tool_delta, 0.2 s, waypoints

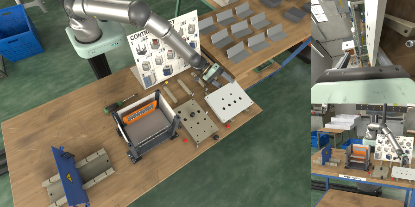R 391 669 480, 77 21 -60, -12 98 19, 81. Base. Camera 750, 2 88 47, 100 -2 0

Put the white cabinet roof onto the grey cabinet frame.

R499492499501500501486
